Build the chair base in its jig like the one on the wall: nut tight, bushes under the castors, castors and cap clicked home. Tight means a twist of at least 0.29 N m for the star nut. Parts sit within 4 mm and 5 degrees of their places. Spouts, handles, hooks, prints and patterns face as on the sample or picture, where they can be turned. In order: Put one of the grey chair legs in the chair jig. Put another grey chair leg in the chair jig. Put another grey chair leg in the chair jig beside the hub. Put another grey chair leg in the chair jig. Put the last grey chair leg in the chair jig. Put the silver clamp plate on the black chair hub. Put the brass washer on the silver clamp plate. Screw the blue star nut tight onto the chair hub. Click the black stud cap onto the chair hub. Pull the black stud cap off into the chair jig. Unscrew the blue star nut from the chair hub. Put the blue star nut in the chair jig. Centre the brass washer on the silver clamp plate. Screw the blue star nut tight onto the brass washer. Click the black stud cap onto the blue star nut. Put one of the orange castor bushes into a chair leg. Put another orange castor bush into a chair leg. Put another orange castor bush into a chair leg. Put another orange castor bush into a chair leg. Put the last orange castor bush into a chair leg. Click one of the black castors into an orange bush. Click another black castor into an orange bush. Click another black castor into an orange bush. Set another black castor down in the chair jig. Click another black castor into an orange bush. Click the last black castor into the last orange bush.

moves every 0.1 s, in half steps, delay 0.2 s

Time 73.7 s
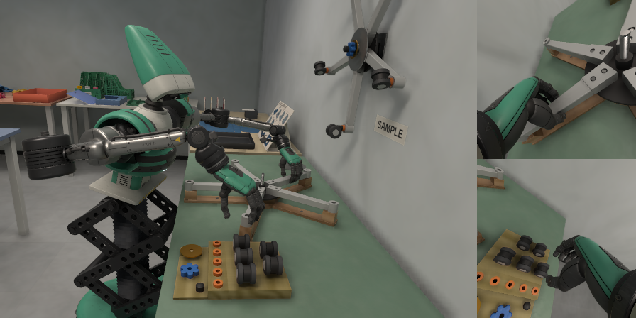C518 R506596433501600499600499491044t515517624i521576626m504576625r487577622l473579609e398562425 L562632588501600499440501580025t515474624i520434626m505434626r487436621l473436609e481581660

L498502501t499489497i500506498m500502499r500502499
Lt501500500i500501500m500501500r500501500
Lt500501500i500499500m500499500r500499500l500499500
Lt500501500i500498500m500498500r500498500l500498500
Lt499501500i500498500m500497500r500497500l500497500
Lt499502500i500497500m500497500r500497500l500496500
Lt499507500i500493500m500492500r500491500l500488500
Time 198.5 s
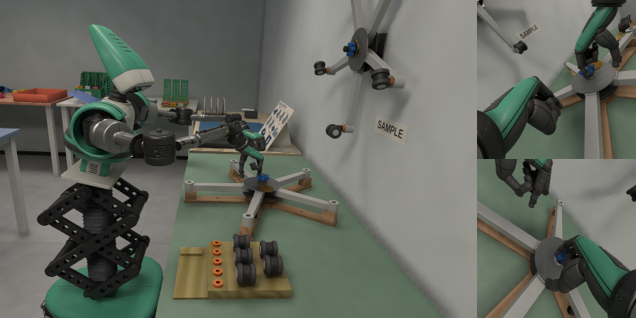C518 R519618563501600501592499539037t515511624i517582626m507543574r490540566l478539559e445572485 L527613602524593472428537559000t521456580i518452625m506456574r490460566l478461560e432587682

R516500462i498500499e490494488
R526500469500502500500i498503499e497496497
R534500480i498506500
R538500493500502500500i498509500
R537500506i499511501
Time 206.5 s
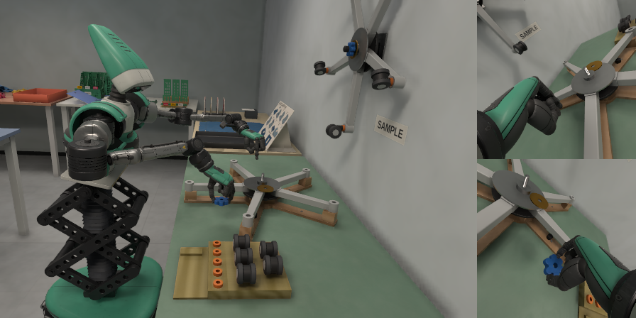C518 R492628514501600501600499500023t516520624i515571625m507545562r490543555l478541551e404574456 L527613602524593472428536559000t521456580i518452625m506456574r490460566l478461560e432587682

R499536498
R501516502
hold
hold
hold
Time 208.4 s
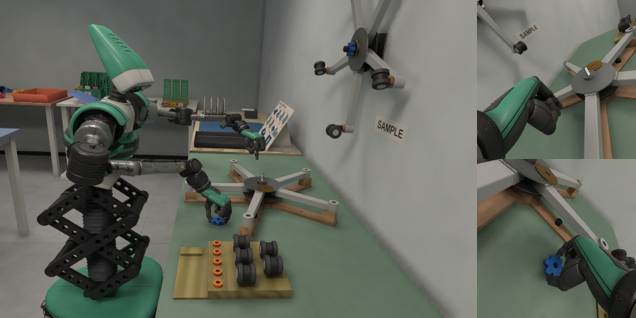C518 R491644513500600500600500498025t515519624i515572625m507545562r490543555l478541551e405577456 L527613602524593472428536559000t521456580i518452625m506456574r490460566l478461560e432587682

Rt500494500i500506500m500499502r500499501l500499501
Rt500494500i500508500m500499505r500499502
Rm500499506r500498506l500499504
Rm500500506r500499504l501499504
Rm500500506r500499506l501499506
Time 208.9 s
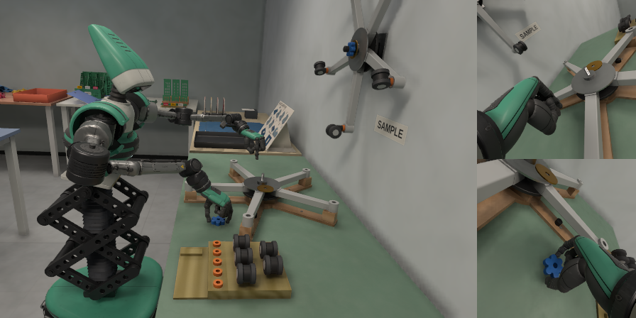C518 R491644513500600500600500498035t515512624i515580625m507544566r490542557l478541552e405577456 L527613602524593472428536559000t521456580i518452625m506456574r490460566l478461560e432587682

Rm500499505r500499505
Rl501500504
Rr500500502
Rr500500501
hold
R498498501
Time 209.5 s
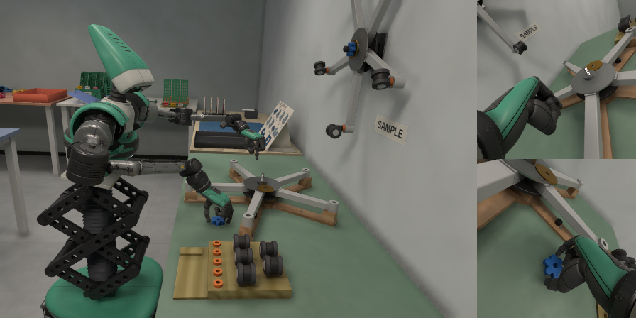C518 R491644513500600500600500498036t515511624i515582625m507543574r490540566l479539560e405577456 L527613602524593472428536559000t521456580i518452625m506456574r490460566l478461560e432587682

R498488501
R499474498
R499458498
R500448500
R499456502
R500470500
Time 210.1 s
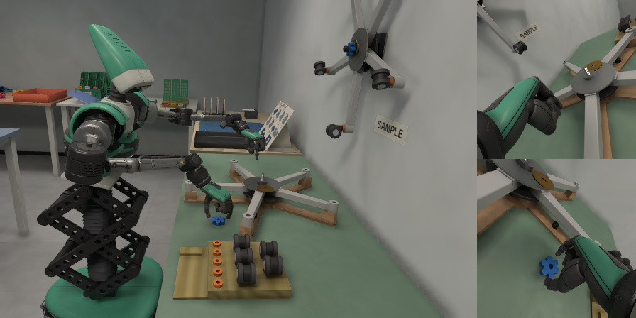C518 R490639513500600500600500498036t515511624i515582625m507543574r490540566l479539560e404576456 L527613602524593472428536559000t521456580i518452625m506456574r490460566l478461560e432587682

R500486500
hold
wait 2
Ri500502500
Rt500495501i500508501
Rt500486501i500516501
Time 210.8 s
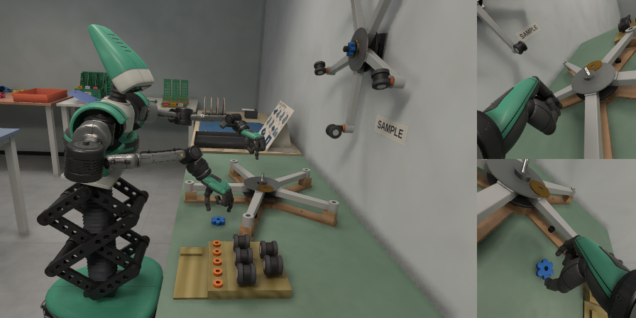C518 R490633513500600500600500498036t515511624i515582625m507543574r490540566l479539560e403575456 L527613602524593472428536559000t521456580i518452625m506456574r490460566l478461560e432587682

Rt500481499i500519499
Rt500483497i500514497
Rt500490498
hold
hold
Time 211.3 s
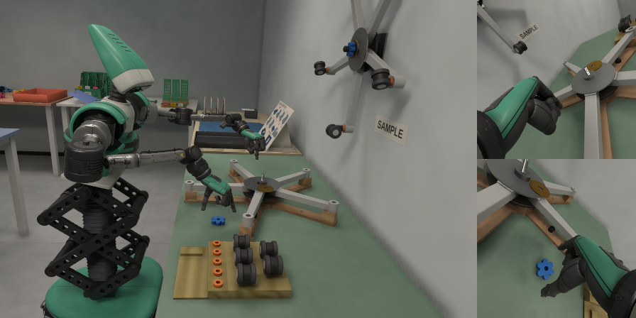C518 R490633513500600500600500498067t515491624i515602625m507543574r490540566l479539560e403575456 L527613602524593472428536559000t521456580i518452625m506456574r490460566l478461560e432587682

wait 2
R503484503t500505501i500494500
R511468509t500511501i500489500
R536454529500498500500t500513501i500488499e546488514
R561450551500494500500t500511498i500491494
R579452564498492499500t500509495i500494494
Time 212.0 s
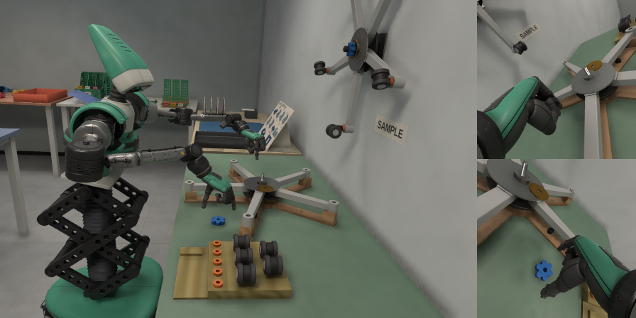C518 R491630513501600500600499498061t515493624i515595625m507543574r490540566l479539560e404575456 L527613602524593472428536559000t521456580i518452625m506456574r490460566l478461560e432587682

R583462571500490500500
R586464573499490498500t500503500i500499501
R586466573499492498500t500499501i500501500
R586470573499492498500t500500497e581486570
R586474573502492499500t499500497e574486574
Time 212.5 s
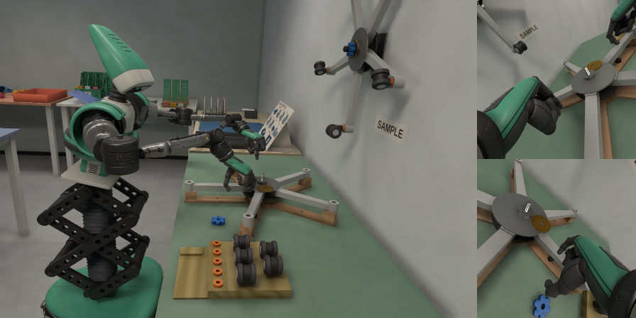C518 R510619529500600500600500505042t515507620i515585620m507543574r490540566l479539560e426572466 L527613602524593472428536559000t521456580i518452625m506456574r490460566l478461560e432587682

R577480565501492498500t499501497i500500499
R566488554501492498500
R544500537
R525508520
R508510506499500498500
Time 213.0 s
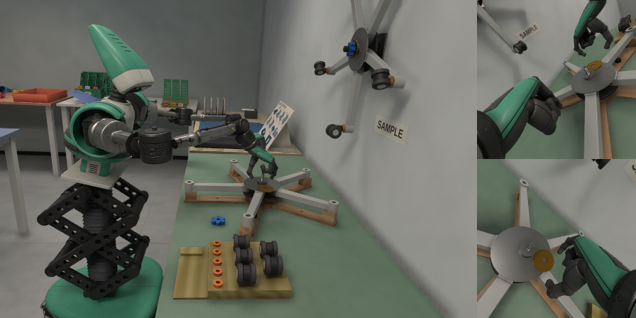C518 R529614545500600501599500511042t515508618i515586619m507543574r490540566l479539560e444569484 L527613602524593472428536559000t521456580i518452625m506456574r490460566l478461560e432587682

hold
R499500498
hold
hold
R500514500
